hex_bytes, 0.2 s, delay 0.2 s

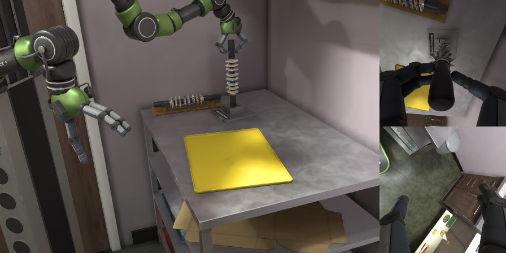R -226 356 771, 54 82 -18, 78 -57 -25, 126, tips 0 -75 146, 12 74 147, -12 74 147. L 154 358 1596, 0 100 0, 95 0 32, 25, tips 0 22 129, 12 -20 131, -12 -20 130. Base. Camera 1435, -3 39 92, 100 7 0

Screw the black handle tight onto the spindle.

8008008008008008000008008008008008008008008008007FC7FD8047FA80BDA7D568008008008007EC7F98007ED7FD800800800
